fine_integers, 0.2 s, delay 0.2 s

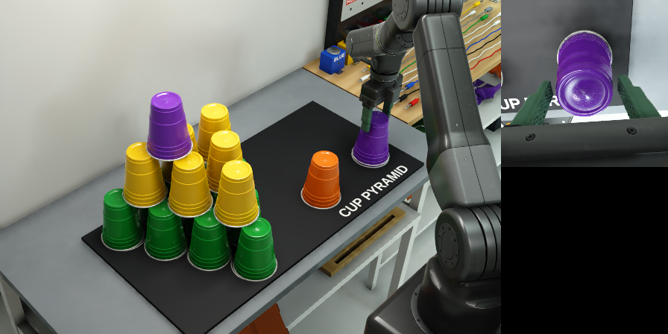R 545 -410 128, -1 0 -100, 0 -100 0, 76. Base. Camera -198 806 1143, 53 -55 -65, -70 -71 2
54540,-41014,12821,-31377,-34,136,7582,0,0,0

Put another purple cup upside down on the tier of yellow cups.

54443,-40989,11403,-31440,-34,80,7182,1,-3,0
